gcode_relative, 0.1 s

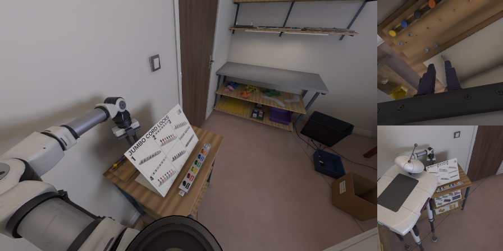R 742 145 169, -12 -7 -99, 50 -87 0, 19. Base. Camera 251 -21 680, 72 -19 -66, -25 -97 0

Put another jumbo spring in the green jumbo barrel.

G91 G1 X-3.6 Y2.1 Z-21.0 A0.1 B0.2 C2.1 S19.3
